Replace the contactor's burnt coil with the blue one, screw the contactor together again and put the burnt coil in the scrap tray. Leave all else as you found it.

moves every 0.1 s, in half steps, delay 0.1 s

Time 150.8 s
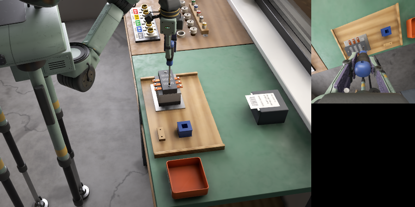C544 R508686515500600500482500402031e462667580

R498506498500416500500e455454492
R499506496500392500500e451450488
R499506496500378500500e473470491
R501506496500374502500e494492497
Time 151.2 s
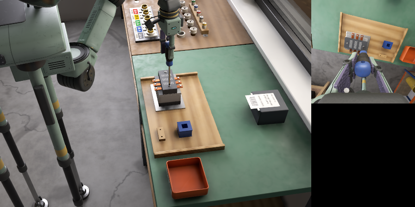C544 R507686514501600500555500416031e453658578

R502504496500374502500e504500499
R502504496500376502500e504502499
R502504496500374500500e504504501
R502504498500374500500e504504502
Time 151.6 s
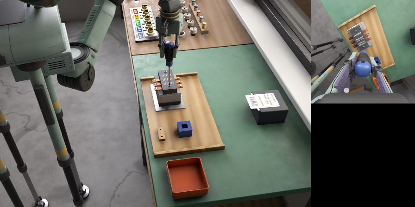C544 R508686513500600500599500490031e454658577

R502504498498372500500e504504502
R504504499498374500500e502502500
R504504499500372500500e502502500
R504504501500374502500e504504501
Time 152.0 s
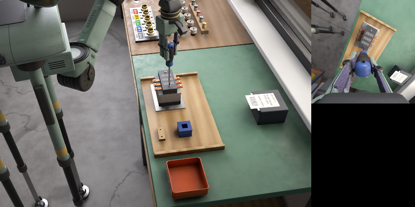C544 R508686513500600500570500572031e454658577

R504504501498374500500e502504502
R504504502498374500500e500504502
R504504502500372500500e500502502
R504504502500374500500e500502502
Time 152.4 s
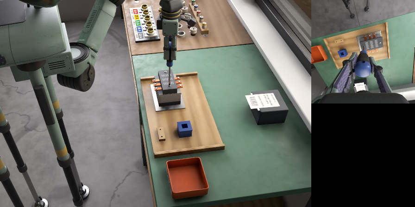C544 R509686513500600500499500600031e454658577

R502504502500374500500e499502504
R501504504498374500500e498504504
R499504504498376500500e498504504
R499504504500384500500e498502504
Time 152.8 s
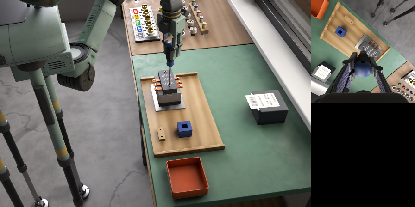C544 R509686514500600500420500560031e454658577

R500504502500426500500
R500504500500472500500e500502502
R500504500500494500500
hold
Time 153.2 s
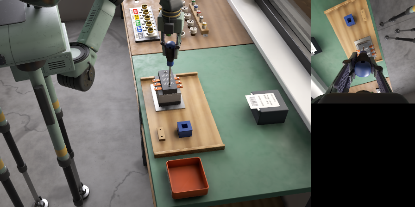C544 R509686514501600500402500520031e454658578

hold
R500498500
R500492500
R500490500e506502499
R500490500500504500500
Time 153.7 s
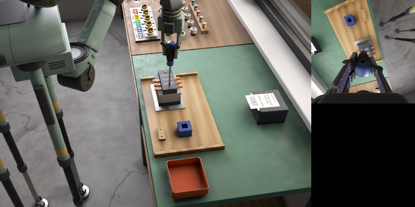C544 R509685514500600500402500520031e454658577

R502496498500526500500
R502498498500552500500
R501500496500584500500
R501500496500608500500e546544504
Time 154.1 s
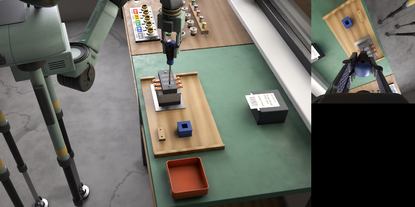C544 R509684514500600500408500538031e457661578

R501500496500620500500e528526500
R499500496500624500500e510508499
R496500498500626500500e502498498
R496500498500626500500e500498500
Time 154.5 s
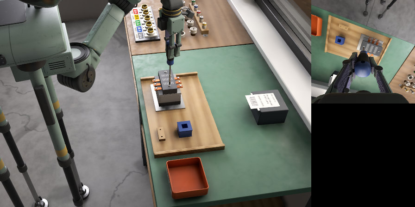C544 R509684513500600499477501597031e463667578

R498500498500622500500e498498500
R496500499500624500500e498498500
R496500499500622500500e498498500
R496498501500622500500e498498500
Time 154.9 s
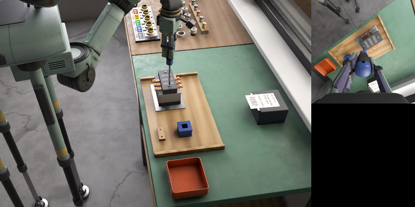C544 R509684513500600500552501585031e463666578

R496498501500626500500e498498500
R496500501500626500500e496498501
R498500502500626500500e496498501
R499500504500624500500e496498501
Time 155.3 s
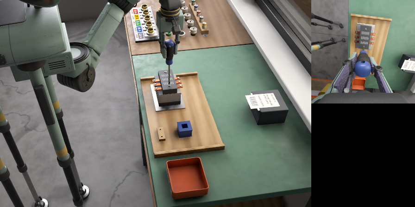C544 R508684513499600500599501513031e463666579

R499500504500624500500e496500501
R499500504500624500500e496500501
R499500504500626500500e498500502
R499498504500624500500e498498502
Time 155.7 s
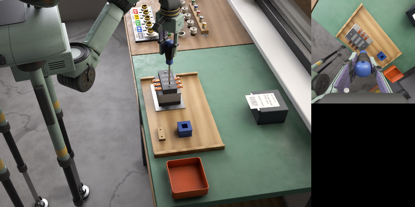C544 R508684514499600500572500431031e462666579

R502500502500624500500e498498502
R502500502500616500500e498500500
R502500502500576500500e500500500
R500498500500528498500
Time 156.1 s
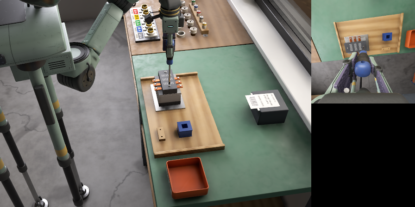C544 R508685515500600500485500401031e462666579

R500498500
R500500500500500500500
R500502500
R500508500
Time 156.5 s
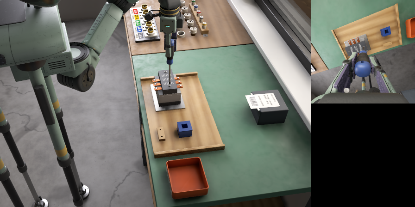C544 R508684515500600500480500402031e462666579

R500512500500496500500
R500512500500476500500
R500508500500448500500
R500506498500416500500e455456492
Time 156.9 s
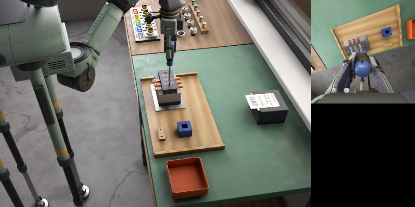C544 R508686515500600500487500401031e461666580

R500506498500390502500e451452490
R501506496500376500500e471470492
R501506496500374500500e492492497
R501506496500374500500e502502500
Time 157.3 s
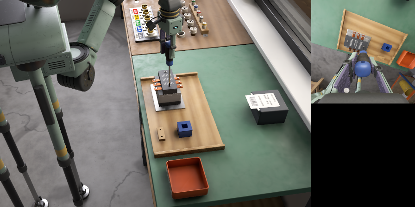C544 R508686514500600500555500416031e453658578

R502506496500374500500e504504501
R502506496500376500500e504502501
R504506497500372500500e504502501
R504506499498374500500e502504502
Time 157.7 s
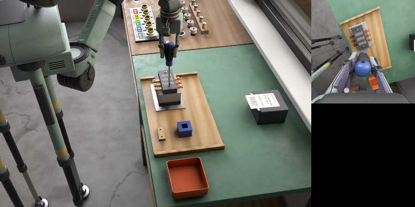C544 R508686513500600500600500491031e454658578

R506506499498372500500e502504502
R506506501500376500500e502504502
R506506501500376500500e504504501
R506506501500374498500e502504502
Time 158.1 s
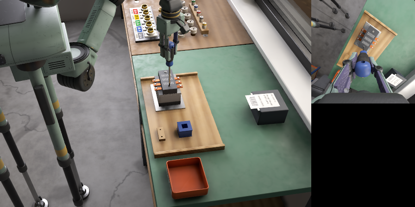C544 R509686513500600500569500572031e454658577

R504506502500376498500e502502502
R504506502500374498500e500502502
R503506504500376500500e500502502
R503506504500374500500e500502502
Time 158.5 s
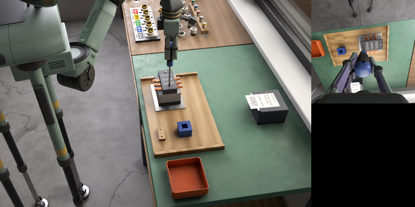C544 R509686513500600500487500599031e454658577

R501506504500372500500e498502502
R501506504502374500500e498502502
R499506504502384500500e498502502
R500506502502422500500
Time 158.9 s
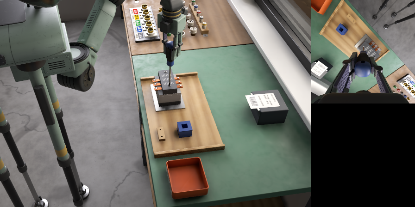C544 R510686514500600500415500552031e454658577

R500506502e500502502
R502506502500494500500
R502506502
hold
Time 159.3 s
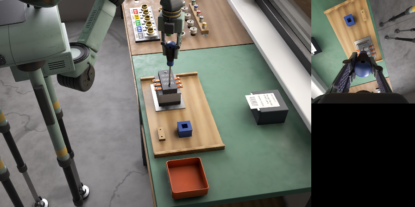C544 R509686514500600500402500521031e454658578

R500500500
R500494500
R500490500
R500490500502504498500e508502499
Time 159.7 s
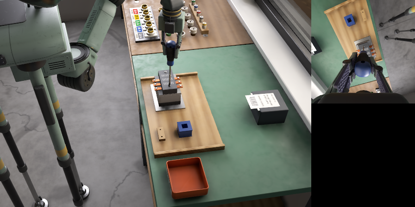C544 R510685515500600500402500520031e454658578

R500494498502526500500
R500498498500552500500
R502500498500584500500
R501500496500610500500e542542505
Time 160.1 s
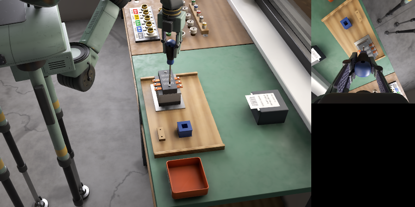C544 R510684514500600500411500545031e457661578

R501502496500620500500e526524499
R499500496500622500500e508508499
R498498498500622500500e502500498
R498500498500624500500e500498500
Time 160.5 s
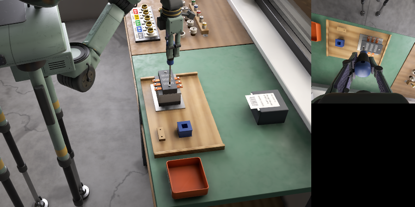C544 R509684514500600500487500599031e463667578

R496500498500624500500e500500500
R496500498500626500500e500500500
R496500499500624500500e498500500
R496500499500626500500e498500502
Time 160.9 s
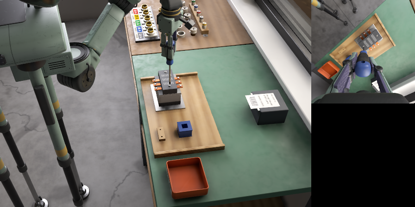C544 R509684513500600500561500579031e463667578

R496500501500622500500e498500502
R496500501500626500500e498498502
R498500504500626500500e496498501
R498500504500624500500e496498501
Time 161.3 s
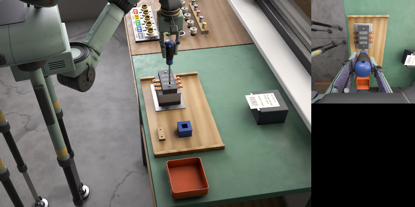C544 R508684514500600499600500491031e463667579

R498500504500624500500e496498501
R499498504500624500500e496498499
R501498504500624500500e498498500
R501500504500626500500e498498500
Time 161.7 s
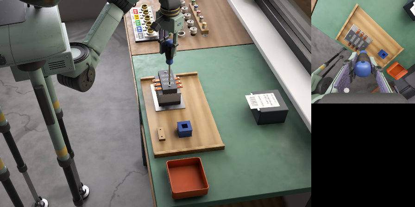C544 R508684514499600500564500423031e462666579

R502500502500626498500e498498502
R502500502500618498500e498498500
R502500502500576500500e498498500
hold
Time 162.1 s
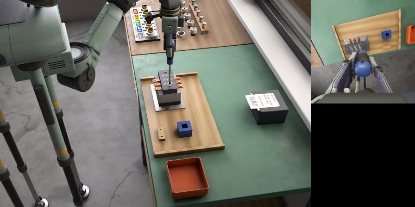C544 R508684515500600500485500401031e462666579

hold
hold
R498504498500500498500
R496510498502498498500
R498510500502478500500
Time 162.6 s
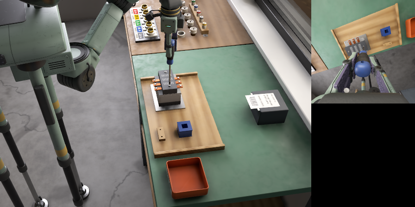C544 R508685515500600500480500402031e461666579

R498508500500452500500
R498504498500420500500
R498504498500394500500e469468494
R501504496500384500500e490488497
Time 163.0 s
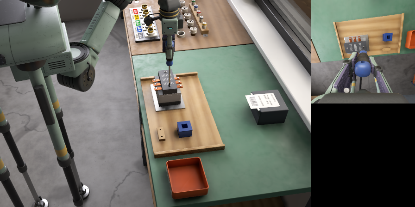C544 R508686514500600500522500402031e455661579

R501504496500382500500e504502499
R501506496500382500500e506504499
R501506496500382500500e502502498
R502506496500380502500e502502500
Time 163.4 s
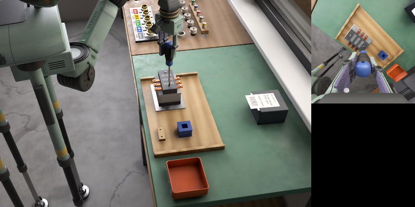C544 R507686514500600500587500451031e456660578

R502506498500380502500e508506501
R502506498500382502500e510508501
R502506498500380500500e506506501
R504506499500380502500e502502500
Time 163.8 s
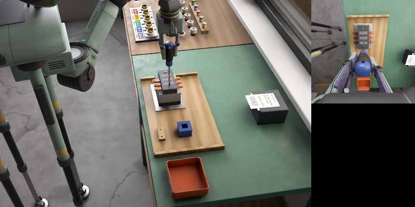C544 R508686513500600500595500533031e457661578

R504506501500380502500e500498500
R504506501498382502500e498498500
R504506502498380502500e498500502
R504506502500380502500e500502502
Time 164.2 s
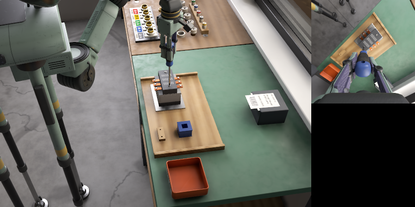C544 R509686513500600500548500588031e457660578

R504506502500382502500e504506502
R502506502500382500500e505510505
R501506504498382500500e505512505
R501506504498382500500e503508504
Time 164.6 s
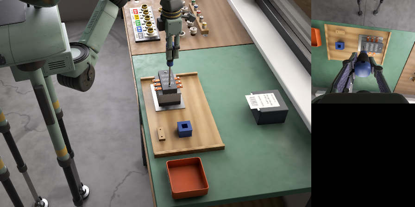C544 R509686513500600500465500594031e457661578

R501506504500384502500e499504504
R500506502500380500500e490494501
R498506502500390500500e490494501
R500506502500428500500
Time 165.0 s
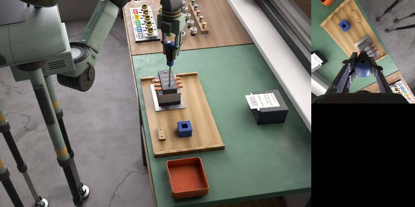C544 R509686514501600500404501527031e456660578

hold
R502506500500494500500
hold
hold
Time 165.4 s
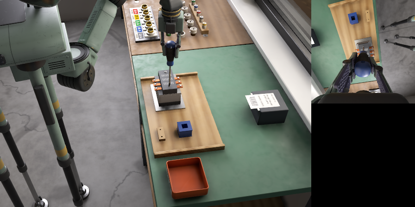C544 R509686514501600500400501505031e455660578

R500500500500482500500e494496499
R500494502500462500500e492492497
R500490502500454500500e496494498
R498488500500456500500e500496498
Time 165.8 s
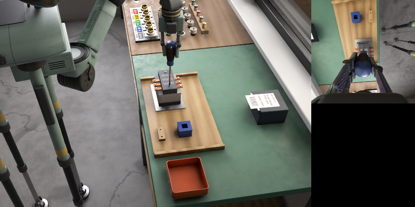C544 R509686515501600500400501492031e454659578

R500492500500472500500e502500498
R500496500500492500500
R500498502500522500500
R499498504500550500500
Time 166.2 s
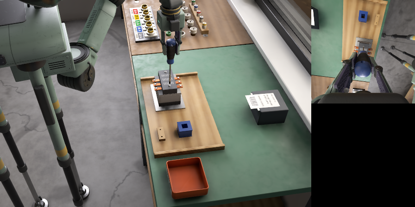C544 R509684515501600500404501474031e455659578

R501498506500582500500
R501500510500606500500e533540510
R500500514500618502500e511522509
R498500518500620500500e491504509
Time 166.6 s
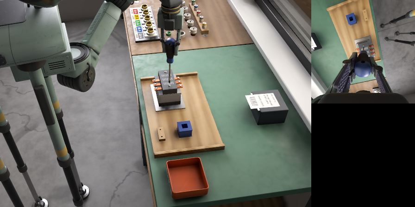C544 R509684516501600500403501524031e460665579

R495498522502620500500e483498510
R495500524502620500500e480498512
R495500526500620500500e478498511
R492500527500620500500e474498513
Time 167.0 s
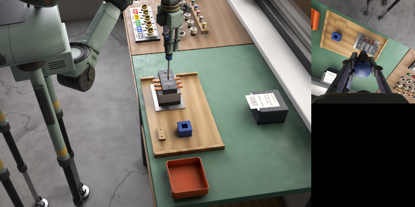C544 R508683520500600500456500590031e458666581

R492498529500618500500e474500513
R492500529500618500500e474498511
R492500529500622500500e472498511
R492500527500620500500e474498511
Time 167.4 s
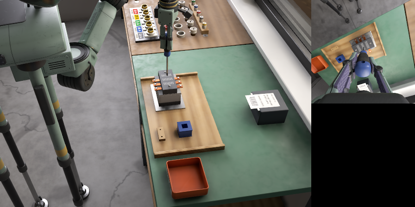C544 R507684526500600500540501592031e452666584

R492500527502622500500e475498509
R492502527502620500500e477500509
R493502525500618500500e479500509
R495500522500618500500e481500508
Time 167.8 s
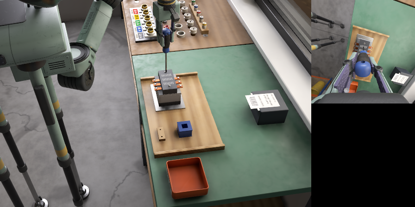C544 R505684532500600500596500529031e447666586

R496502518500618500500e485500506
R496502514502618500500e489502505
R499502510502618500500e494502503
R501502506500620500500e496502501
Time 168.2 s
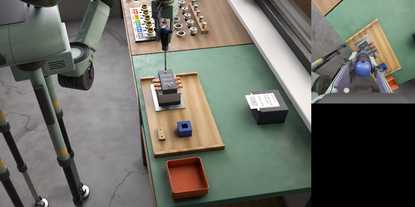C544 R504684536500600501579500439031e444666588

R501502504500622502500e498502502
R501502504500620500500e500502502
R502502502500622500500e502504502
R502502500500612500500e502504502
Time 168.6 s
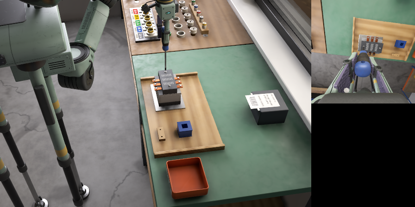C544 R505685537500600500514500401031e443667588

R502502500500572500500e502502500
hold
R500500500500504500500
hold
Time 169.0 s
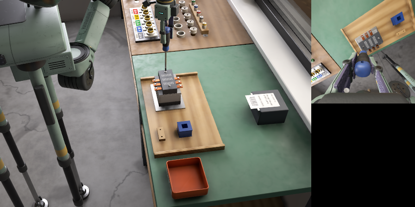C544 R505685537500600500462500407031e444667588

R500500500
R502504502
R502510502500496500500
R500512500500476500500
R498510500500450500500
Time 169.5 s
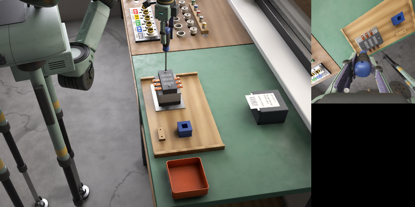C544 R505687538500600500464500407031e443667589

R498506498502416500500e456454482
R498508498500390500500e462458483
R498506498500376500500e479478489
R499504496500376500500e498498498
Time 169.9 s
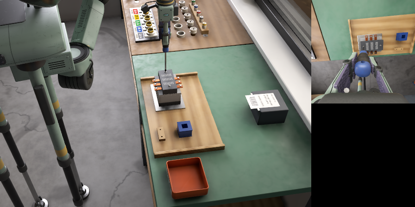C544 R505687537500600500516500401031e437661586

R501504496500376502500e502500498
R501504496500376500500e504502501
R501504496500376500500e502502502
R502504496500374500500e506504503
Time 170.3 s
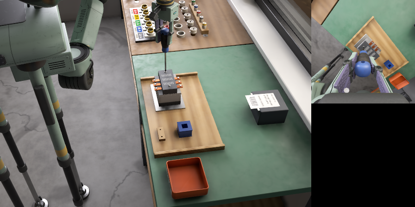C544 R504687536500600500587500450031e437660586

R502504496500372500500e504502501
R504504499500374500500e506504501
R504504499498374500500e504504501
R504504499498374500500e506506503
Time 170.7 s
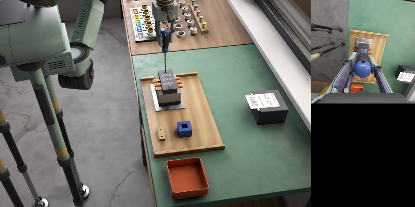C544 R505687536500600500588500547031e438661586

R504504499500376500500e504504502
R504504501500376500500e506506503
R504504501498372500500e504504502
R504504502498374500500e500502502
